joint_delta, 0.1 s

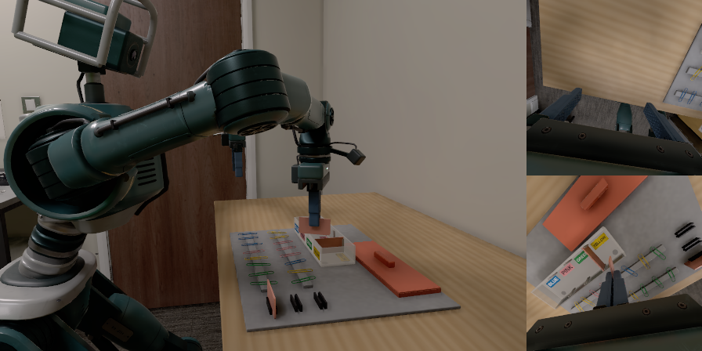R joints 111 32 -106 97 -73 84 -92, 468 -124 95, 0 -1 -100, -44 -90 1, 1. L joints 102 70 -79 125 -74 105 -123, 344 282 146, 0 0 -100, 0 -100 0, 110. Torso joints 266. Base. Camera 258 -800 305, 15 98 -16, 99 -16 -2

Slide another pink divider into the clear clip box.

R471407526405493508348499 L500501500500501500499500 B500500500
